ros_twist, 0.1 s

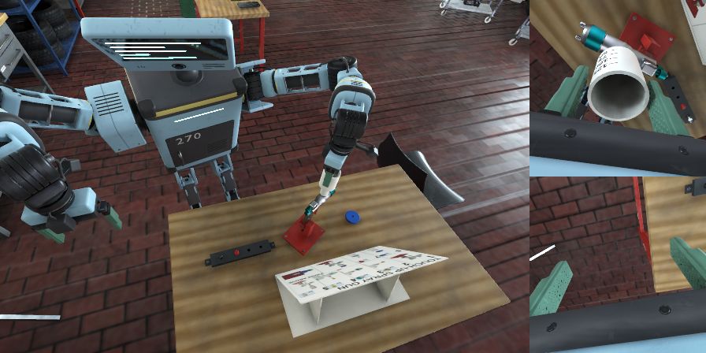R 437 -359 368, -1 0 -100, 18 98 0, 110. L 502 300 288, 1 0 -100, 54 -84 1, 64. Base. Camera 846 -139 907, -54 31 -78, 46 89 3

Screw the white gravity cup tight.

right_twist: {linear: {x: 0.000, y: 0.000, z: 0.000}, angular: {x: 0.00, y: 0.00, z: 0.00}}
right_gripper: {position: 0.110}
left_twist: {linear: {x: 0.008, y: 0.006, z: 0.008}, angular: {x: 0.00, y: 0.00, z: 0.04}}
left_gripper: {position: 0.050}
cmd_vel: {linear: {x: 0.000, y: 0.000}, angular: {z: 0.00}}
